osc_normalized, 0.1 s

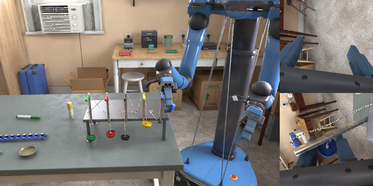R 650 -49 207, 64 56 -53, -40 -35 -85, 39. L 591 239 138, 77 0 -64, -61 -34 -72, 94. Camera 1375 388 636, -71 -58 -40, -63 78 0

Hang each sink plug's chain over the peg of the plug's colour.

[-0.001, 0.000, -0.066, 0.000, 0.000, 0.000, 0.23, 0.000, 0.000, 0.000, 0.000, 0.000, 0.000, -1.00]
